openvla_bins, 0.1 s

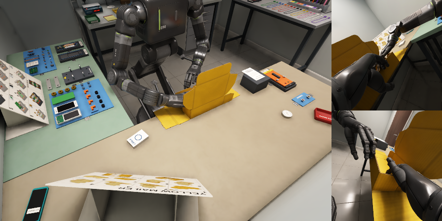R 93 -28 1012, 36 41 84, 92 -29 -25, 0, tips 55 104 74, 25 81 124, -4 128 123, -18 145 97, -39 124 83. L 131 -141 1072, -19 95 23, 28 -17 94, 52, tips 15 -13 124, 24 -81 125, 6 -80 125, -10 -40 66, -22 -39 60. Base. Camera 1524, -1 -69 -73

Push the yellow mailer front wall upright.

128 131 128 121 128 128 0 128 128 128 128 128 128 128 128 128 128 128 128 128 128 128 128 128 128 128 128 128 140 128 128 128 128 128 128 128 128 128 128 128 128 128 128 128 128 128 128
